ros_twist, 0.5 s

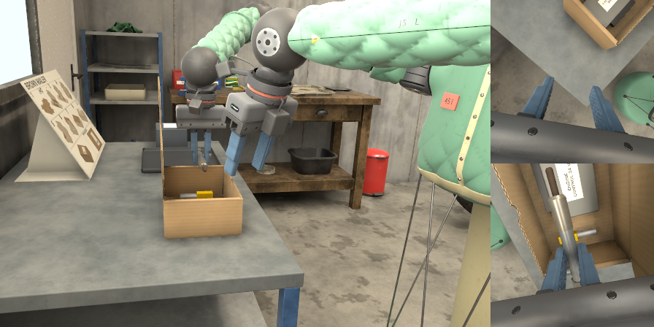R 813 -96 978, 0 0 -100, 99 -12 0, 16. L 807 213 1051, 13 -28 -95, -92 -40 -1, 50. Base. Camera 1026 854 1248, -31 -91 -28, -95 31 4

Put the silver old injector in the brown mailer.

right_twist: {linear: {x: 0.020, y: 0.118, z: -0.005}, angular: {x: 0.00, y: 0.00, z: 0.00}}
right_gripper: {position: 0.000}
left_twist: {linear: {x: 0.000, y: 0.000, z: 0.000}, angular: {x: 0.00, y: 0.00, z: 0.00}}
left_gripper: {position: 0.050}
cmd_vel: {linear: {x: 0.000, y: 0.000}, angular: {z: 0.000}}
